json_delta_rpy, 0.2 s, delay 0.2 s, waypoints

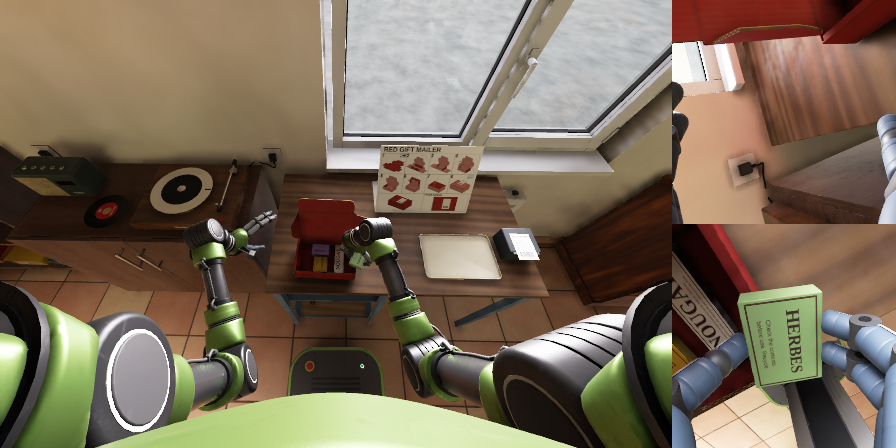R 475 -81 114, -3 -15 -99, -41 -90 15, 45, tips 0 -31 145, 12 31 146, -12 31 146. L 536 248 194, 62 -58 -53, -39 36 -85, 126, tips 0 75 145, 12 -74 147, -12 -74 147. Base. Head 0 58. Camera 102 1 946, 53 0 -85, 0 -100 0

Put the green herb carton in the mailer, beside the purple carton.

{"right": {"position": {"x": 3.2, "y": 122.5, "z": 0.2}, "rotation": {"roll": 1.4, "pitch": 1.1, "yaw": 16.6}, "grip": 0.24, "thumb": {"thumb_x": 0.0, "thumb_y": 14.6, "thumb_z": -3.6}, "index": {"index_x": 0.0, "index_y": -12.7, "index_z": -2.8}, "middle": {"middle_x": 0.0, "middle_y": -12.7, "middle_z": -2.8}}, "left": {"position": {"x": -0.1, "y": -1.0, "z": 0.3}, "rotation": {"roll": -0.1, "pitch": -0.5, "yaw": -0.2}, "index": {"index_x": 0.0, "index_y": -0.3, "index_z": 0.3}, "middle": {"middle_x": 0.0, "middle_y": 1.0, "middle_z": 0.0}}, "base": {"forward": 0.0, "left": 1.0, "turn_left": 0.0}, "head": {"pan": -0.5, "tilt": 0.2}}
